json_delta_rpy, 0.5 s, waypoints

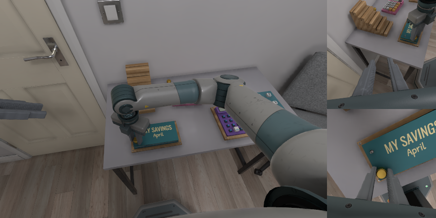R 446 49 47, 0 0 -100, -56 -83 0, 25. L 501 333 244, 35 -61 -71, -87 -50 0, 30. Base. Head -10 53. Camera 128 -10 658, 60 -11 -80, -17 -98 0

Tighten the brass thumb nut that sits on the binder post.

{"right": {"position": {"x": -0.2, "y": 0.0, "z": 0.2}, "rotation": {"roll": -0.1, "pitch": 0.0, "yaw": -31.8}, "grip": 0.00}, "left": {"position": {"x": -0.2, "y": -0.1, "z": 0.2}}}
